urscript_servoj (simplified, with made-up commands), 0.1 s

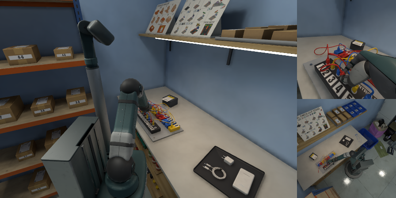R joints -85 36 102 -9 42, 88 663 78, -37 36 -86, 61 79 7, 1, tips 14 35 124, 17 57 125, 7 45 63. Torso joints 594. Base. Camera 219 -406 742, -8 89 -45, 100 7 -3
servoj([-1.4774, 0.6272, 1.7879, -0.1518, 0.7277])
rq_move(252)
set_thumb([0.014, 0.035, 0.124])
set_index([0.017, 0.057, 0.125])
set_middle([0.007, 0.045, 0.063])
set_torso([0.594])
set_base([0.000, 0.000, 0.0000])

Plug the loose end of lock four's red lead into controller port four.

servoj([-1.4776, 0.6356, 1.7874, -0.1592, 0.7281])
rq_move(255)
set_thumb([0.017, 0.051, 0.119])
set_index([0.019, 0.042, 0.119])
set_middle([0.007, 0.045, 0.062])
set_base([0.000, 0.000, -0.0004])
